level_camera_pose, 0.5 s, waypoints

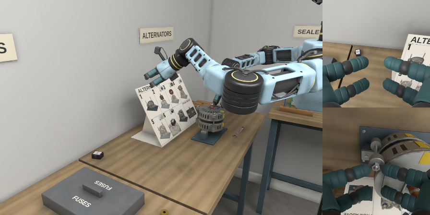R 304 426 1188, -15 99 8, -45 0 -90, 13, tips 19 -14 109, 19 14 109, -19 14 109, -19 -14 109. L -51 234 937, -71 61 34, 43 0 90, 18, tips 19 17 109, 19 -17 109, -19 -18 109, -19 17 108. Base. Camera 565, 0 34 94, 100 0 0
R576606547485599508455500410013t500500500i500500500m500500500r500500500 L487558484429561534543500590018t500500500i500500500m500500500r500500500 B500500500

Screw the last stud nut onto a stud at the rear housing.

R576606542486599491557500418000t500507500i500493500m500493500r500507500 L487558484429561534544500590018
